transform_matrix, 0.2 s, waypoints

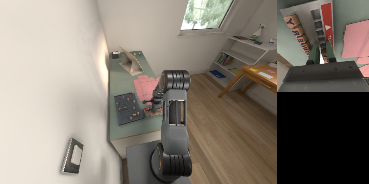R 462 -91 36, 0 0 -100, 100 1 0, 21. Base. Head -11 46. Camera 19 150 746, 68 -14 -72, -20 -98 0
matrix: -0.012 1.000 0.001 0.462 1.000 0.012 0.002 -0.091 0.002 0.001 -1.000 0.036; gripper: 0.021
base: 0.000 0.000 0.000
head: -0.201 0.800

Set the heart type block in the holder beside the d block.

matrix: -0.012 1.000 0.006 0.462 1.000 0.012 0.000 -0.091 0.000 0.006 -1.000 0.046
base: 0.000 0.000 0.001
head: -0.202 0.798
